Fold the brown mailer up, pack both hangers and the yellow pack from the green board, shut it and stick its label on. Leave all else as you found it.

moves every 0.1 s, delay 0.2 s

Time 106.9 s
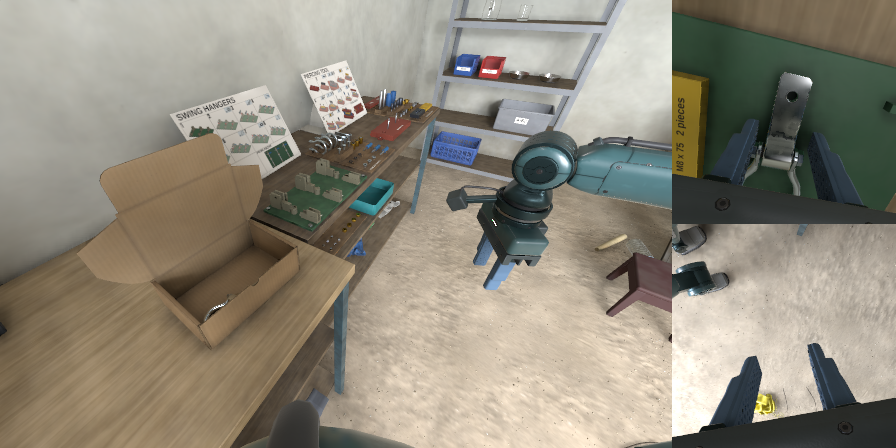C540 R567598333500600500505500600044e624536283 L308631259500600500586500450047e367547223

hold
L499500500500500500488
hold
L500500500
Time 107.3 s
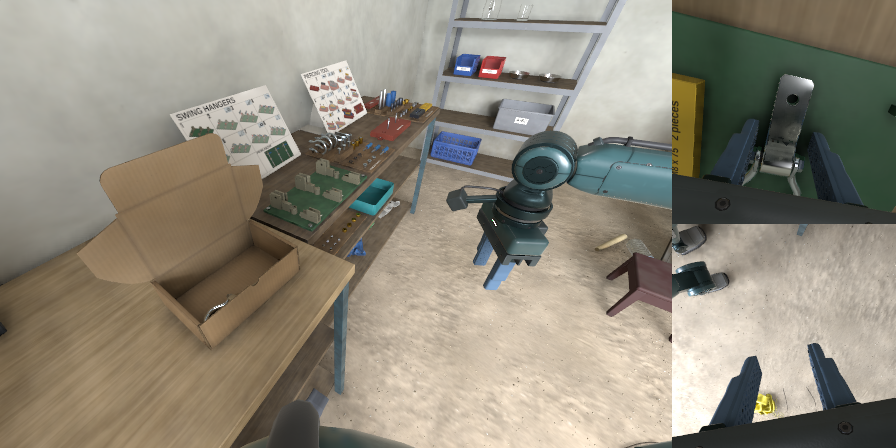C540 R567598333500600500505500600044e623536283 L308633259500600500586500450047e367548224

hold
hold
L500500500500500500483
hold
hold
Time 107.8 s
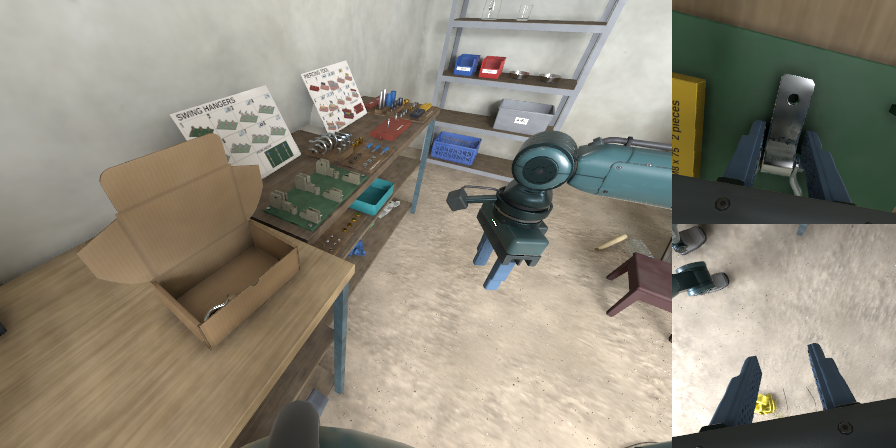C540 R567598333500600500505500600044e623536283 L308633259500600500586500450035e367548224

hold
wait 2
L500477500
L500454501
L500442500
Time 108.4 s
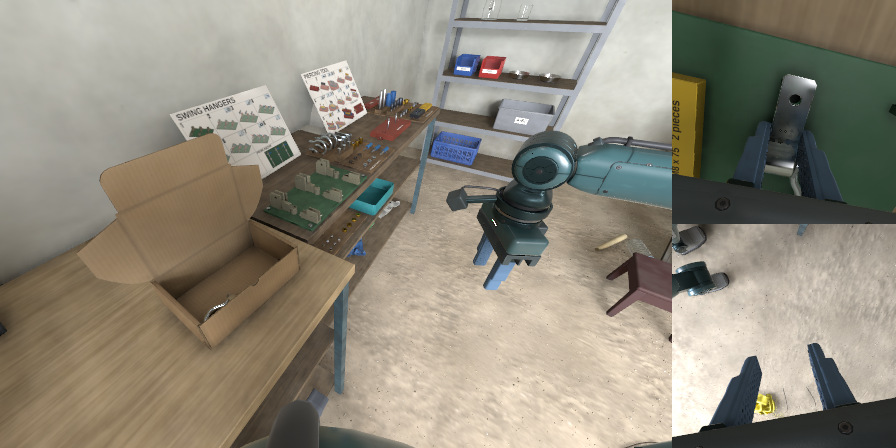C540 R567598333500600500505500600044e623536283 L308633259500600500586500450026e367548224

L503445502
L519462513500501500500
L536478525
L546486531500501500500
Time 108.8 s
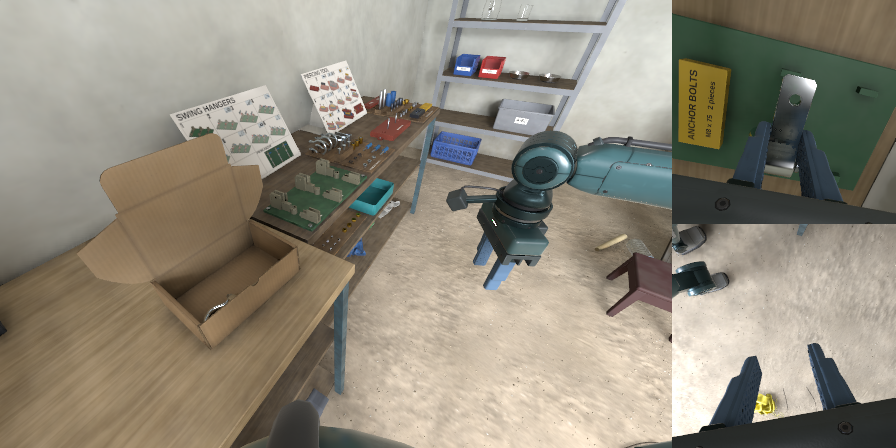C540 R567598333500600500505500600044e623536283 L308614259500600500586500450026e368542216

L547488531
L547489530500501500500
L548489530
L549489529500501499500
